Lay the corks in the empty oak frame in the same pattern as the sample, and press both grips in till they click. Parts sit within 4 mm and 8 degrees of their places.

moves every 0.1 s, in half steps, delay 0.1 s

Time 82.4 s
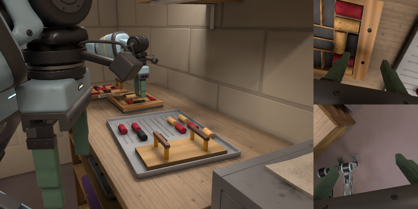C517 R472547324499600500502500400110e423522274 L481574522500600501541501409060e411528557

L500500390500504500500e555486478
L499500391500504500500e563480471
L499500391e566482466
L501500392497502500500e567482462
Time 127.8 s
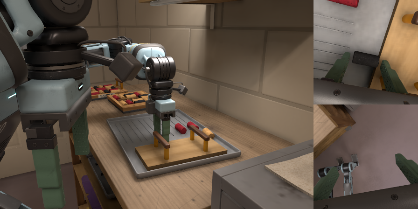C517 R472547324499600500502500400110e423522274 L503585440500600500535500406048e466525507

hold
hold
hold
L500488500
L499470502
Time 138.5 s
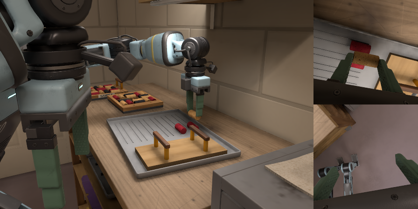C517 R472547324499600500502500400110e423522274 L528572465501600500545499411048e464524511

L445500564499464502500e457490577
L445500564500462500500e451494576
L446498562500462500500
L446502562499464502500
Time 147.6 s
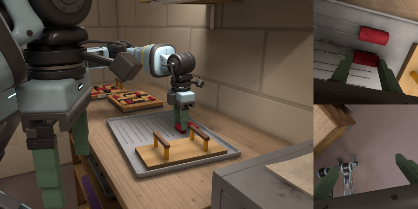C517 R472547324499600500502500400110e423522274 L520585462500600500535500406048e463529514

L486448530
L472450556
L460462580500498500500
L453480589500496500500
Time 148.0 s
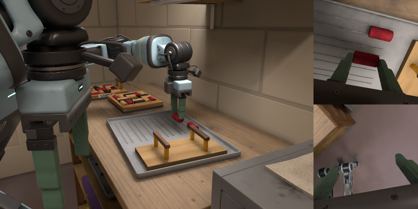C517 R472547324499600500502500400110e423521274 L516574470500600500535500406048e457524524

L453492594500496500500
L454496595499496502500
L453498597500496503500
L451500596502496501500
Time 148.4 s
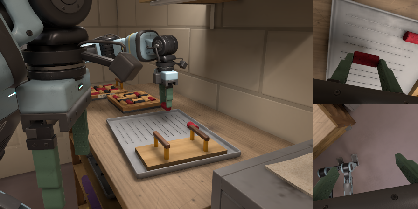C517 R472547324499600500502500400110e423521274 L505572491500600499538499407048e443525540

L453500594e425504557
L451500596500496500500e424502551
L451500596
L453500594500496500500
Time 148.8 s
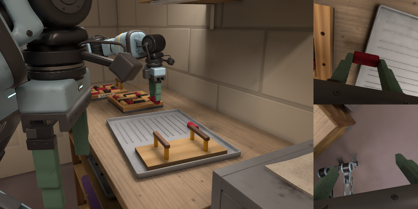C517 R472547324499600500502500400110e423522274 L495572512500600500540500409048e426526551

L453500597
L453500597502496501500
L453502594
L454502592502496501500
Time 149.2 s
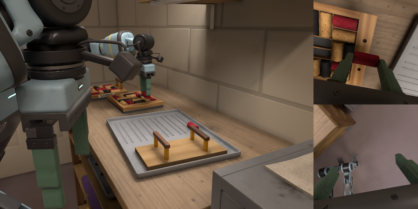C517 R472547324499600500502500400110e423522274 L486572530501600500542499409048e414529556

L459504581
L467506567500498500500
L478510548
L486512530
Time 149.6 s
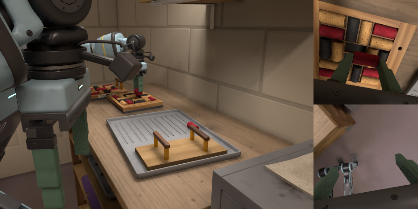C517 R472547324499600500502500400110e423522274 L476574549500600500544500410048e400531559

L493508513
hold
L500500500
hold
L500502500
L500514500
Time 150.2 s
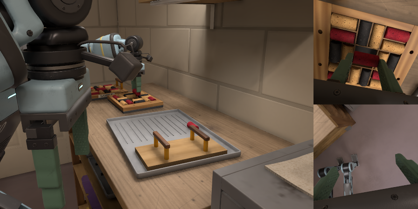C517 R472547324499600500502500400110e423522274 L475575551500600500544500410048e399531559

L498528499
L498532499
L500528500
L500516500
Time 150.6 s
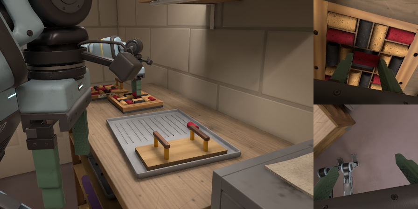C517 R472547324499600500502500400110e423522274 L475580551500600500544500410048e398532560

L500506500
hold
hold
L500500500500500500510
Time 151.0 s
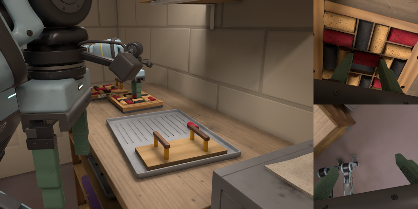C517 R472547324499600500502500400110e423522274 L475582551500600500544500410048e398532560

L500500500500500500506
hold
hold
L500496500
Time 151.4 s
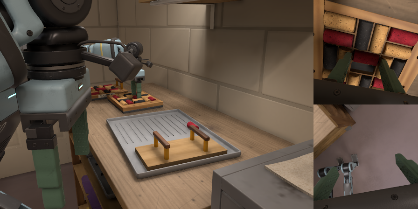C517 R472547324499600500502500400110e423522274 L475582551500600500544500410054e398532560

L502480497
L508462489
L527460463
Re499500502 L544466435500502500500e554482490
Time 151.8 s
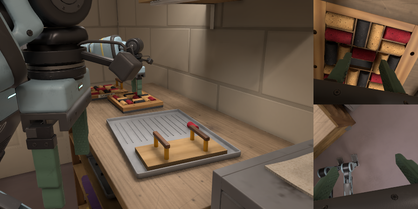C517 R472547324499600500502500400110e423522274 L477576548500600500544500410054e401531559

L554478418
L556488415500502500500
L558496409499504502500
L560500410
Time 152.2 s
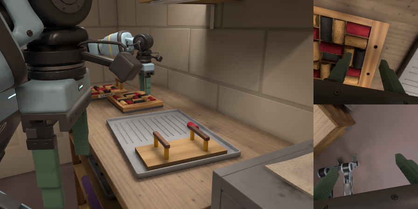C517 R472547324499600500502500400110e423522274 L487572532500600500543500410054e413528556

L560500410500502500500
L560500410500504500500
L558500409e578486453
L558500411500502497500e573484449
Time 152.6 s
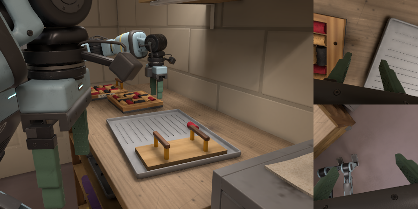C517 R472547324499600500502500400110e423522274 L500572512499600500540501408054e431526548

L560500410500502497500e573490442
L558502411498504499500e573494436
L560500410
L558500411500502500500
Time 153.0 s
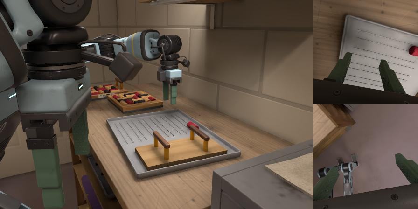C517 R472547324499600500502500400110e423522274 L515572490500600500538500408054e450524532

L557502413500504500500
L556506415
L550510423
L541512436501502498500
